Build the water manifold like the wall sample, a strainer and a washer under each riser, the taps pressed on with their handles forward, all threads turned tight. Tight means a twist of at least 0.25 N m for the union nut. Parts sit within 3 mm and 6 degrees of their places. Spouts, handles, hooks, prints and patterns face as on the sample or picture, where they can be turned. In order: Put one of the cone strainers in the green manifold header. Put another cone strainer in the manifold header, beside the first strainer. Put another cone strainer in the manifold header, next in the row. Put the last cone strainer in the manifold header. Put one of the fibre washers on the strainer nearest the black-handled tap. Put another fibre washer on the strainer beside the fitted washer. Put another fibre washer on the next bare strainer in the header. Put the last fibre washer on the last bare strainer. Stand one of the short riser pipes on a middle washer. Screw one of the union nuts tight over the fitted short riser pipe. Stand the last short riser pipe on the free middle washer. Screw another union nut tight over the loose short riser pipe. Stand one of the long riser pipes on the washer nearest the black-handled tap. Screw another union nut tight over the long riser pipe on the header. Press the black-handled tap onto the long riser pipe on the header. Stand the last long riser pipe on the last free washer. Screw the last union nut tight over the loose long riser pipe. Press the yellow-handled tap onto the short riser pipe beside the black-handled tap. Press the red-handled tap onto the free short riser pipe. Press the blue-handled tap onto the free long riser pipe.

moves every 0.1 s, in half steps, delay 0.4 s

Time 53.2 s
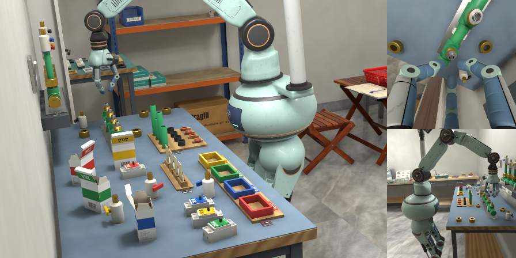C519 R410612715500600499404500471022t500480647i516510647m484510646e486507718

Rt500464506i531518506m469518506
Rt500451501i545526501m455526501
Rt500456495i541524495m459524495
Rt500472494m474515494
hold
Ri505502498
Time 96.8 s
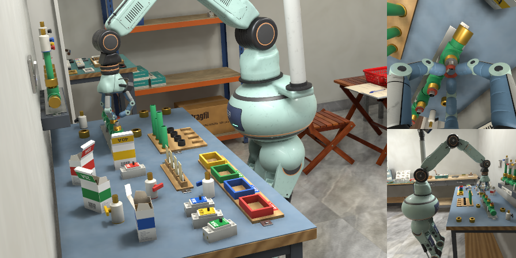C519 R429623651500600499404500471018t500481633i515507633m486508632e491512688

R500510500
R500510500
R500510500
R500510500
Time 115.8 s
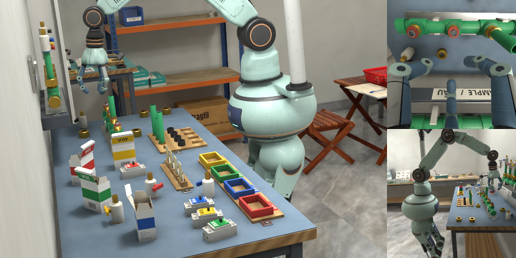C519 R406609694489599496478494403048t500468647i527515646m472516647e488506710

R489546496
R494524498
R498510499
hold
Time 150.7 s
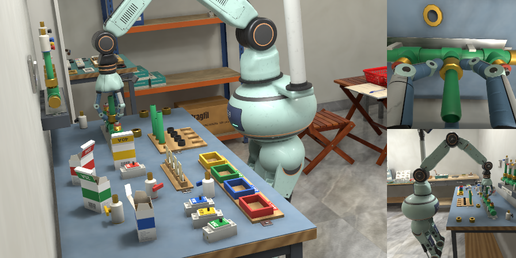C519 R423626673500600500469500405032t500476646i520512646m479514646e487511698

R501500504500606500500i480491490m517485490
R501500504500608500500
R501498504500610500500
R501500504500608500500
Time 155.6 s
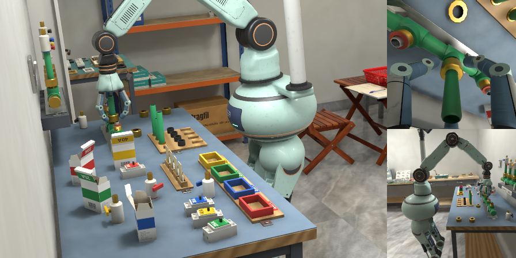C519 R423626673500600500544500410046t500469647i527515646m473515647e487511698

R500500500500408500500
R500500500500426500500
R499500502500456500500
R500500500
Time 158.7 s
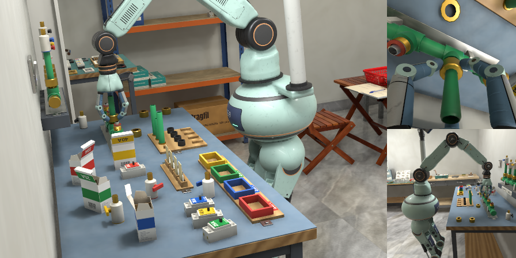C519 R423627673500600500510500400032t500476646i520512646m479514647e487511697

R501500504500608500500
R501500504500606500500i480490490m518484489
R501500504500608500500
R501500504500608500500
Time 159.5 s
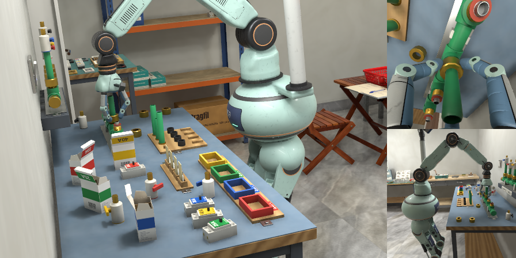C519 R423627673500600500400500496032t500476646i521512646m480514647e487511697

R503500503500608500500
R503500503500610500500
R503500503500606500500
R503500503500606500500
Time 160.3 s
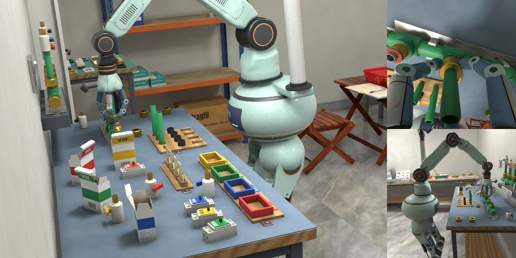C519 R423627673500600500504500600032t500475646i520511646m480512646e487511698

R502498501500544500500t500514495i483494492m515488492
R500498500500516500500
R500500500t500515494i482493491m516488491
Ri483493491
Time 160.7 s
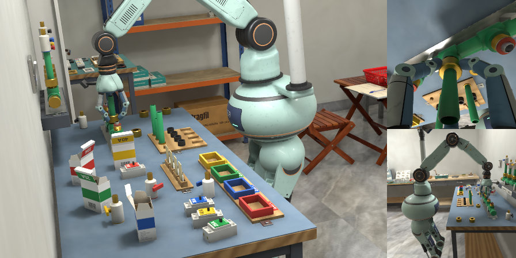C519 R423627673500600500572500569032t500475646i519511646m479512647e487511698

Rt500511496i487494494m513490494
R502500501500498500500t500504499i496498499m505497499
R502500501500490500500t500499500i501501500m499500500
R500500500502466501500t500497500i503502500m497502500
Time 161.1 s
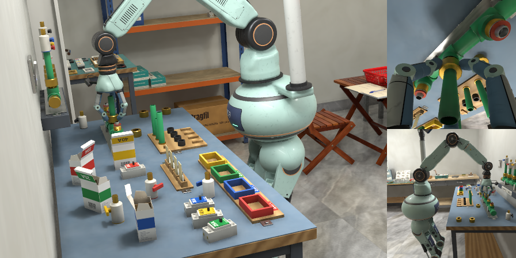C519 R423627673500600500585500553032t500475647i519512646m478512647e487511698

R500500500502438501500t500495500i504502500m496503500
R500500500500414500500t500495499i506503500m496504499
R500500500500400500500t500498499m498502499
R500500500500394500500
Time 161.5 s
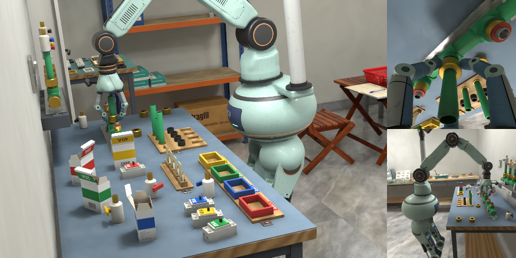C519 R423627673500600500581500559036t500473647i520512646m476512647e487511698

R500500500500394500500t500501500
R500500500501396498500
R500500500501394498500
R500500500500394500500
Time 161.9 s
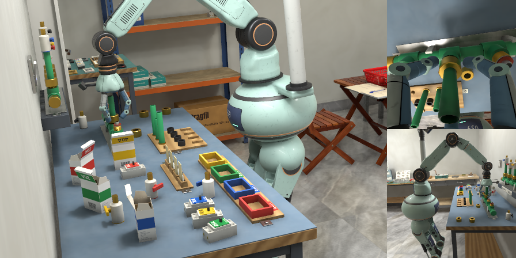C519 R423627673500600500526500596046t500468646i526515646m473515646e487511698

R500500500500394500500
R500500500500394500500
R500500500500394500500
R500500500500396500500
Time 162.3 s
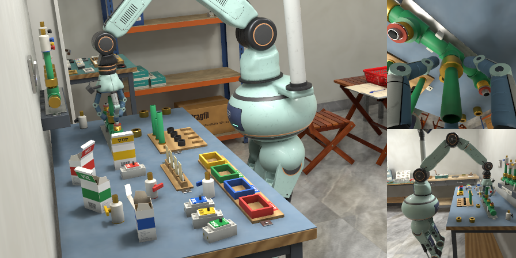C519 R423627673500600500449500586046t500469646i527516646m473515646e487511698

R500500500500396500500
R500500500500394500500
R500500500500392500500
R500500500502394501500
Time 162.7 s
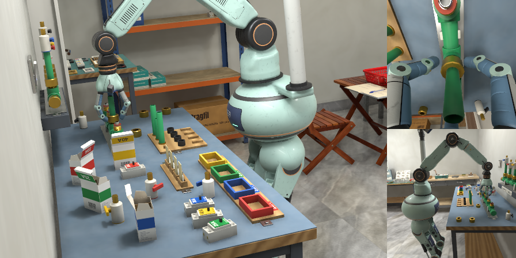C519 R423627673500600500402500522046t500469646i527516646m473515646e487511698

R500500500502394501500
R500500500500394500500
R500500500501394498500
R500500500500394500500
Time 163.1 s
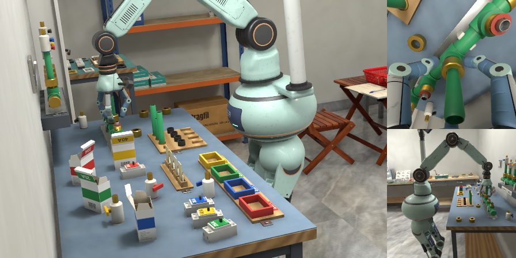C519 R423627673500600500417500445046t500469646i527516646m473515646e487511698

R500500500500396500500
R500500500502394501500
R500500500502394501500
R500500500500392500500
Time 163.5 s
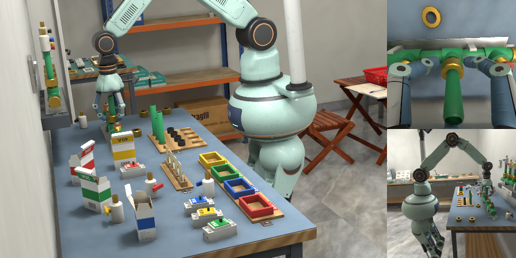C519 R423627673500600500483500402046t500469646i527516646m473515646e487511698

R500500500500392500500
R500500500500394500500
R500500500500396500500
R500500500500408500500
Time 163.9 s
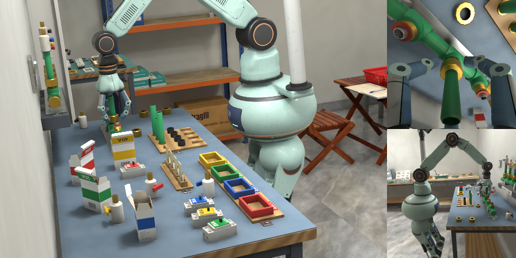C519 R423627673500600500559500419046t500469646i527516646m473515646e487511698

R500500500502424501500
R500500500502456501500
R500500500500486500500
hold
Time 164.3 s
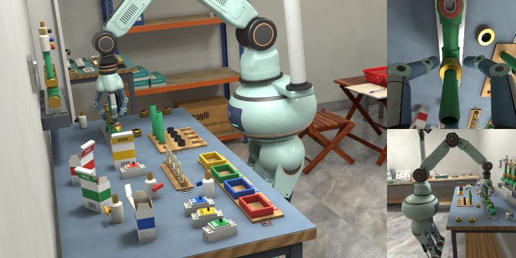C519 R423627673500600500599500485046t500469646i527516646m473515646e487511698

hold
Rt500504500i496497500m504498500
hold
Rt500504500
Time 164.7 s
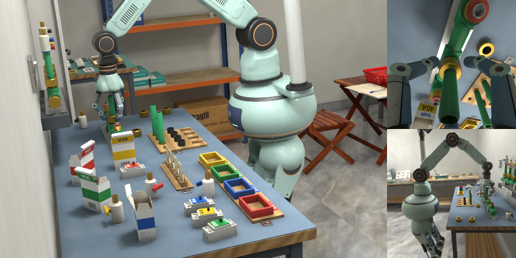C519 R423627673500600500599500512046t500469646i527516646m473515646e487511698

Rt500504500i496498500m504498500
Rt500499500i496498500m499500500
Rt500499500i496498500m499500500
Rt500501500i500499500m501500500
Rt500512496i487492494m515492494
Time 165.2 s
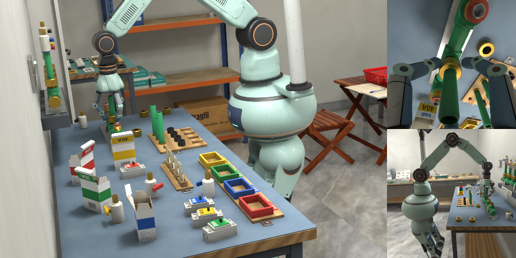C519 R423627673500600500599500512039t500473646i523513646m476514646e487511698

Rt500520492i478487487m524486488
Rt500517493i481489489m521488489
R500500500500504500500t500519492i478487487m523486487
R500500500500532500500t500522490i475485484m527484484
R500500500500562500500t500522489i474485483m527484483
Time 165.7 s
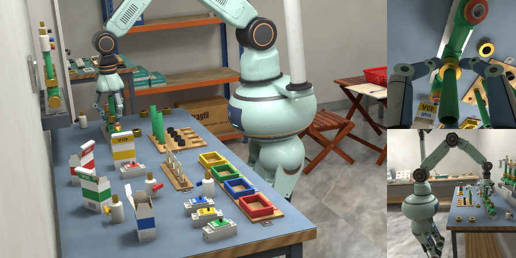C519 R423627673500600500599500512034t500474646i520511646m477513646e487511698

R500500500500588500500t500522489i473485482m527483483
R499500502500600500500t500523489i472485482m528482483
R499498502500606500500t500524488i470484480m529481481
R499498502500610500500t500527486i467482476m533479477
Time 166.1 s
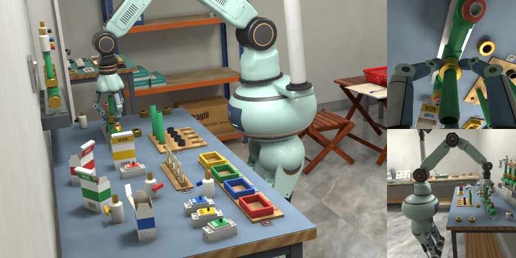C519 R423627673500600500600500502032t500475646i519511646m479513646e487511698

R499500502500608500500t500529484i465480473m535477474
R499498502499608502500
R499498502499608502500t500528484
R499498504498608499500
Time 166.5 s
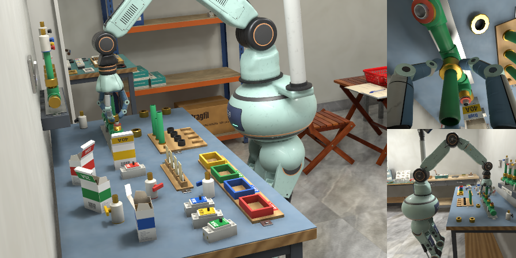C519 R423627673500600500576500435032t500476646i519511646m479514646e487511697

R499498504498608499500
R499498504500608500500
R499498504500608500500
R499498504500606500500
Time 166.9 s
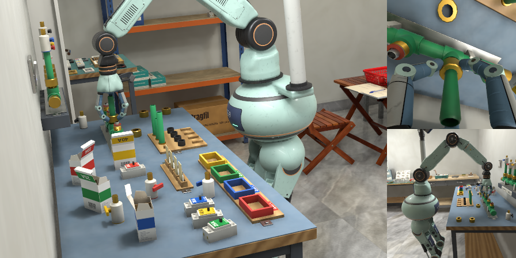C519 R423627673500600500504500400031t500477646i519511646m479514646e487511697

R500498506500596500500i464481474
R501498504500580500500
R501498504500558500500i463482473m532475474
R501498504500540500500
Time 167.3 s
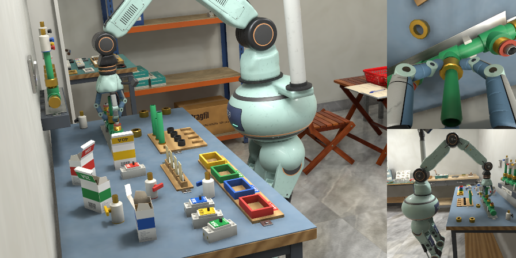C519 R423627673500600500430500429031t500477645i520511646m480514646e487511697

R501498504500534500500i462484473m531474475
R501498504500532500500
R501498504500532500500
R501498502502534501500i461485473m529473475
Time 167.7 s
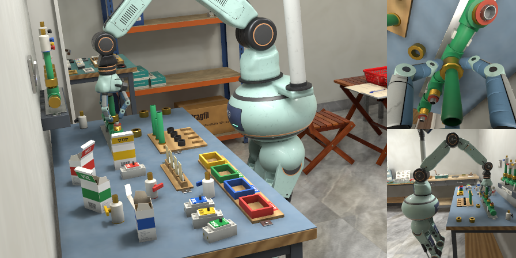C519 R423627673500600500402500481031t500477645i521510646m482515646e487511698

R501498502502534501500
R501498502500530500500t501528484i460487472m528472475
R501498502500524500500
R501498504500518500500
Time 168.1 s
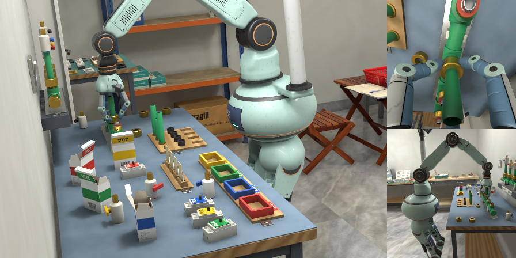C519 R423627673500600499400500506031t500477645i522509646m482515645e487511698

R501498502500512500500t501528484i458489472m528471475
R501498502500512500500
R501498502501512498500t501527485i458490472m527470475
R501498502501512498500t501528485i457491472
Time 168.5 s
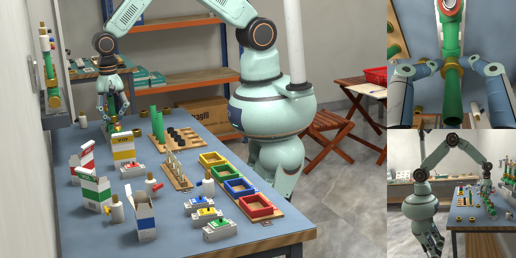C519 R423627673500600500404500527031t500477645i522508646m483515645e487511697

R501498504500514500500t501527485
R501498504500514500500t501527485
R500500500500498500500t501528485i456492472m526469475
Rt501528485
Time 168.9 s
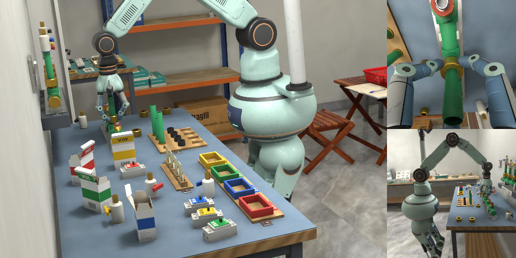C519 R423627673500600500406500535031t500477645i523508646m483515645e487511697

Rt502527484i456492471
Rt502528484i458490471
R501500502t502528484
Rt501524488i462486475m528475478
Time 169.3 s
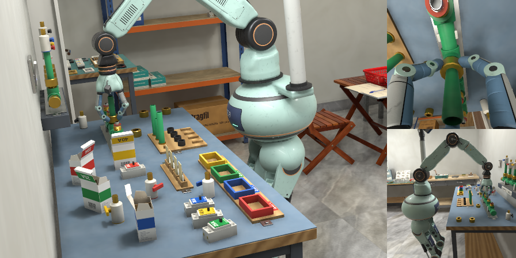C519 R423627673500600500408500538031t500477645i522508646m482515645e487511697

Rt501510496i483494493m512489494
Rt500499500i500501500m499500500
Rt500498500i501502500m497501500
Rt500496500i502503500m496501500
R500500500t500493500i504505499m493502500
Ri505505500m493501501
Rt500497501i503503500
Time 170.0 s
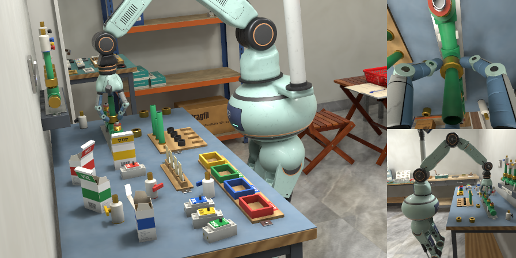C519 R423627673500600500407500537035t500475646i524511647m481516646e487511698

hold
hold
R500498500
R500488500
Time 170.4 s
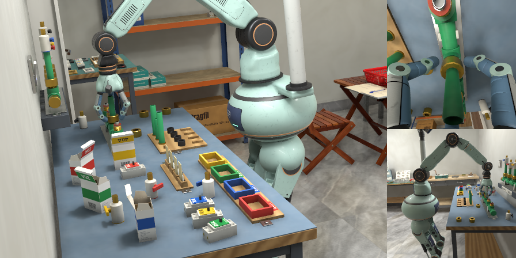C519 R423627673500600500407500538048t500468646i528516646m474517646e487511698

R500474500
R500452500
R500430500
R504414499
R511412499500496500500
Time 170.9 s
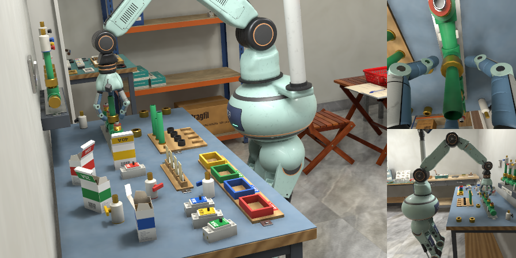C519 R423625673500600500407500538049t500468647i528516646m472517647e487511698

R530444497501484498500
R554492494501470498500
R566516491500464500500
R567520491500464500500
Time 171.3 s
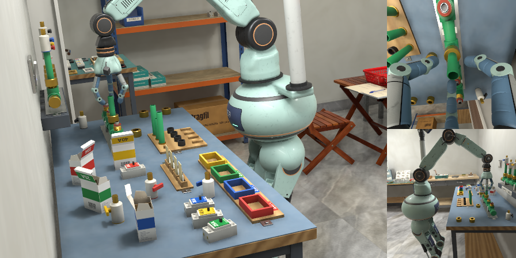C519 R424609673500600500407500537049t500468647i528516646m472517647e493504700

R567520493500464500500
R567520491501464498500
R567520491501464498500
R566520491500464500500
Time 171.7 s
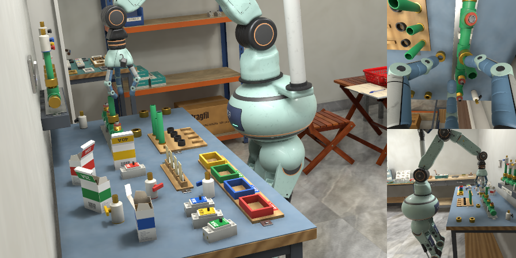C519 R436607672500600500401500516049t500468647i528516646m472517647e501498701

R563526492500466500500
R556532494501470498500
R537534497501482498500
R515532498500492500500
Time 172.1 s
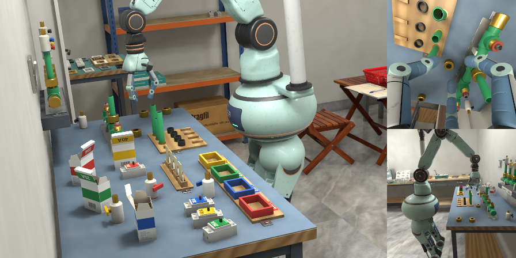C519 R450612670500600500401500488049t500468647i528516646m472517647e508493701

R504522499
hold
hold
R498510499t500504500i497498500m503498500
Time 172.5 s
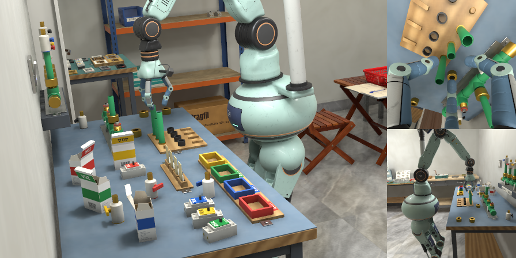C519 R461619669500600500404500470049t500468647i528516646m472517647e511492699

R498526499t500505500i491495500m508494500
R499544498t500505500m504497500
R499554498t500505500i496498500m505497500
R500548500t500503500m501499500
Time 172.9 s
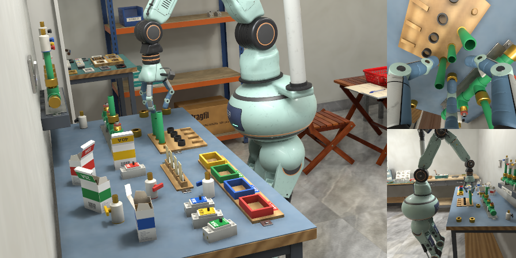C519 R461621669500600500405500470048t500468647i528516646m472517647e510493699

R500538500t500508497i490494496m511494496
R500526500t500502499i499499499m502499499
R500518500t500512495i486492493m515491493
Rt500498501i502501501m498501501
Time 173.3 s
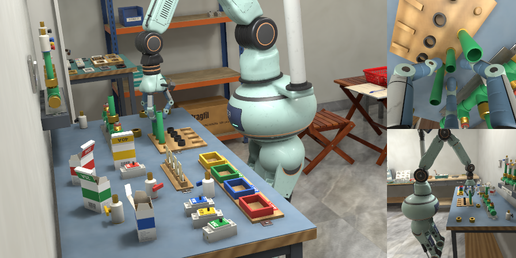C519 R460630668500600500405500470033t500475647i521512647m478512647e505497695

Rt500506498i491495496m509495496
Rt500495503i507504504m493504503
Rm492504504
Rt500498501i503502502m497502502
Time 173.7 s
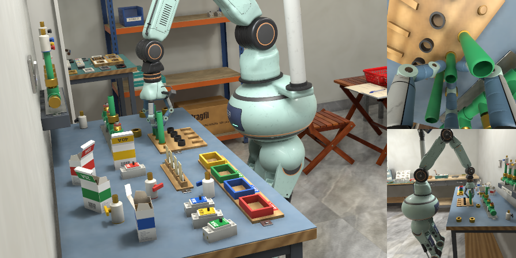C519 R460636668500600500405500470016t500482644i513508643m487508644e501500693

Rt500506498i492496497m508495497
Rt500505500i496498500m505497500
Rt500504501i497498501m503498501
Rt500500499i499499500m501500500
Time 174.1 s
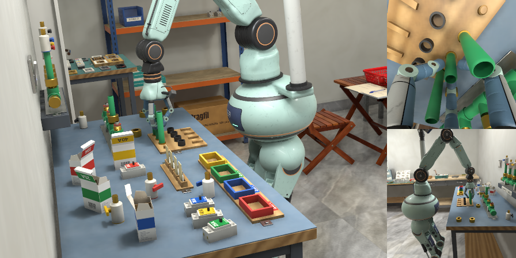C519 R460636668500600500405500470028t500478647i519511647m481511647e501500693

Rt500505497i492495495m508496495
R500502500t500509494i487492491m514492491
Rt500511495i486492491m514492491
R500498500i487493493m513493493
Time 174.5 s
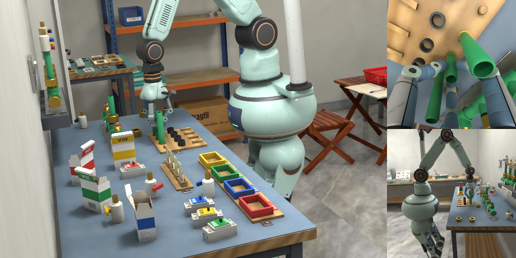C519 R461636669500600500405500470018t500483647i515509647m486508647e501500693

R500490500t500510496
R500480500
R498462501500498500500
R493444504500494500500
